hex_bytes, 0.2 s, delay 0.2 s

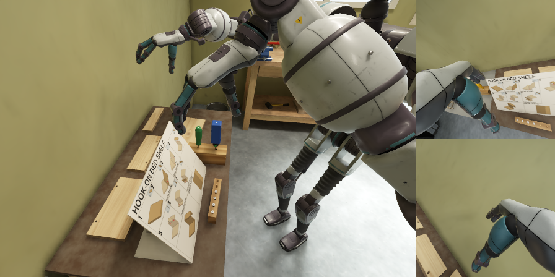R -223 310 900, -45 90 0, -85 -42 -32, 119, tips 21 -14 152, 30 130 154, 6 130 154. L 5 258 405, 0 100 0, 92 0 40, 119, tips 22 14 152, 30 -130 154, 6 -130 154. Base. Camera 727, 1 62 78, 100 -1 0

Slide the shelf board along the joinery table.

77967A9289D1864979000800800800800800800800800800800800800800800800000800800800800800800800800800800800800
